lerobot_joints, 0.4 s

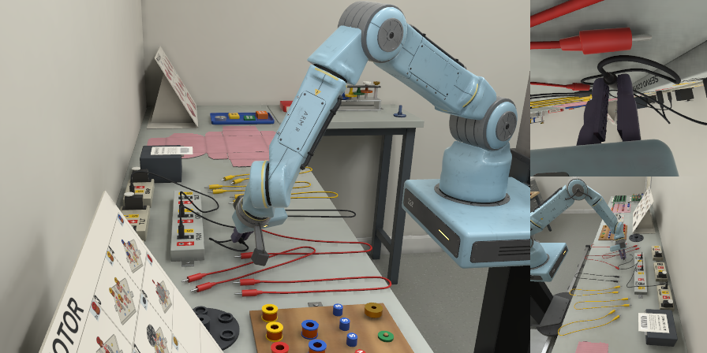R joints -24 55 -3 95 138 -52 -31, 617 100 28, 25 -56 -79, 92 39 1, 11. Torso joints 530. Base. Camera 711 1104 511, -14 -93 -33, -99 14 2
{"j1.pos": -24.4, "j2.pos": 55.2, "j3.pos": -3.2, "j4.pos": 95.0, "j5.pos": 137.8, "j6.pos": -51.7, "j7.pos": -30.6, "grip.pos": 15, "t1.pos": 529.7, "forward.pos": 0.0, "left.pos": 0.0, "turn_left.pos": 0.0}

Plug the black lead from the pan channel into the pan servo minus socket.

{"j1.pos": -26.4, "j2.pos": 46.0, "j3.pos": -6.7, "j4.pos": 95.1, "j5.pos": 139.4, "j6.pos": -50.7, "j7.pos": -19.1, "grip.pos": 0, "t1.pos": 529.7, "forward.pos": 0.0, "left.pos": 0.1, "turn_left.pos": 0.0}
